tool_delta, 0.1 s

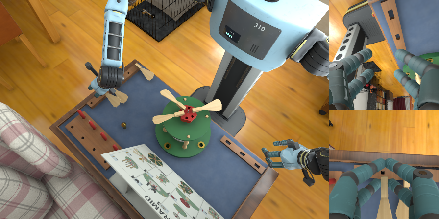R -253 785 481, -42 84 34, 63 0 78, 0, tips 19 -5 130, 19 8 131, -19 12 131, -19 -12 132. L 394 737 199, -19 90 39, -90 0 -45, 33, tips 19 24 131, 19 -25 131, -19 -25 131, -19 24 131. Base. Camera 884, 2 90 44, 100 -3 0

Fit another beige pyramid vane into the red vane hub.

R488513439514500477500t500502499i500496498m500493498r500507498 L500500500500500500501t500500500i500499500m500500500r500501500 B500500500
